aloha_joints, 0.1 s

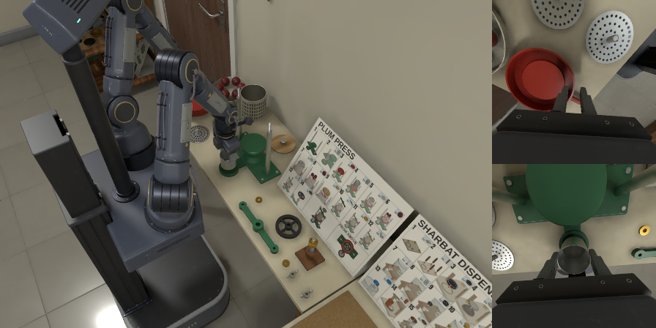R joints -60 50 -34 117 17 31 19, 343 -14 73, 0 0 -100, -1 -100 0, 57. L joints 8 25 -17 125 -27 25 -61, 338 324 58, 1 0 -100, -88 -47 0, 22. Torso joints 512. Base. Camera -111 -887 1236, 33 54 -78, 85 -53 -1
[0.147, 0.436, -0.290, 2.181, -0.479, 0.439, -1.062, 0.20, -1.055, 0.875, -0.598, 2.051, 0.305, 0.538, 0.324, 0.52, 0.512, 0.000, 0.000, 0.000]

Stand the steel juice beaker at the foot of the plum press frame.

[0.153, 0.484, -0.298, 2.176, -0.486, 0.394, -1.049, 0.20, -1.030, 0.903, -0.576, 2.051, 0.316, 0.505, 0.315, 0.43, 0.512, 0.000, 0.000, 0.000]
